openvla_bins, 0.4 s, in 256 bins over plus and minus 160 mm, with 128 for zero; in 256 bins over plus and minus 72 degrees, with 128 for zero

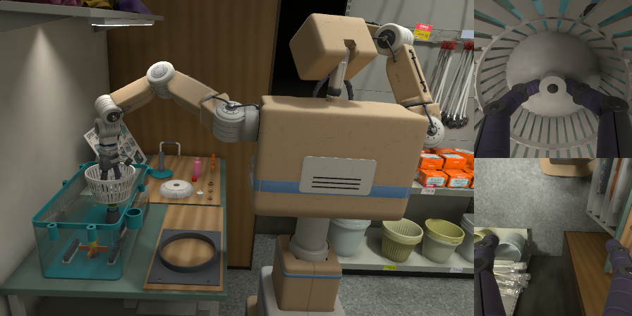R 369 -233 1313, -7 93 36, -100 -5 -6, 126, tips 0 -74 146, 0 74 147. L -448 116 1212, -7 93 37, -23 34 -91, 23, tips 0 20 145, 0 -20 146. Base. Camera 711, 7 -93 -37

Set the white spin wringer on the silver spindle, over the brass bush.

128 128 128 128 128 128 255 128 128 128 128 128 128 128 135 130 128 128 128 17 128 128 128 128 128 128 128 128 128
